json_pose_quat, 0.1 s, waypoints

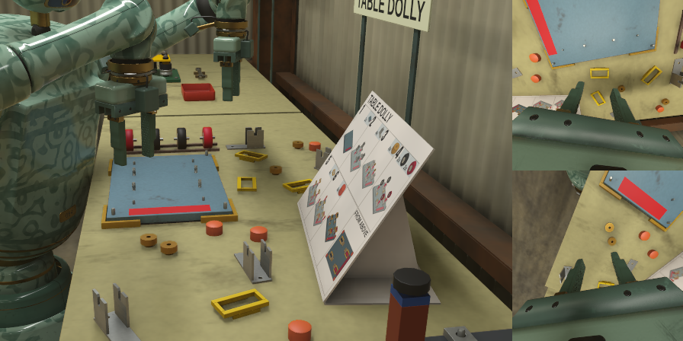R 461 -211 192, -1 0 -100, 31 95 0, 49. L 484 164 221, 1 0 -100, -11 99 0, 49. Base. Camera 954 -1043 495, -30 89 -33, 94 33 2
{"right": {"position": [0.461, -0.211, 0.192], "rotation": [0.006, -0.155, -0.988, -0.001], "gripper": 0.049}, "left": {"position": [0.484, 0.164, 0.221], "rotation": [0.004, -0.057, 0.998, -0.002], "gripper": 0.049}, "base": [0.000, 0.000, 0.000]}

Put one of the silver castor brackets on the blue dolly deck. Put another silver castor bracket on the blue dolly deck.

{"right": {"position": [0.512, -0.204, 0.172], "rotation": [0.001, -0.232, -0.973, 0.000]}, "left": {"position": [0.477, 0.214, 0.201], "rotation": [0.002, -0.062, 0.998, 0.001]}}
